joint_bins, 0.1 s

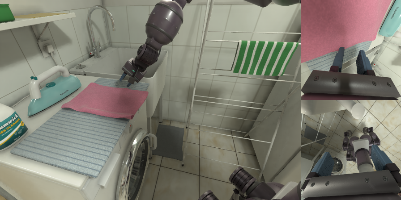R joints 88 27 -77 106 -94 86 -83, 453 73 1070, 0 0 -100, 0 -100 0, 94. L joints -14 105 -111 104 -21 -30 -26, -248 714 933, -44 47 -76, -52 56 64, 33. Torso joints 282. Camera -451 108 1260, 39 72 -58, 87 -49 -2

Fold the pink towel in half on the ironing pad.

128 128 128 128 128 128 128 255 134 130 130 140 144 120 112 104 128
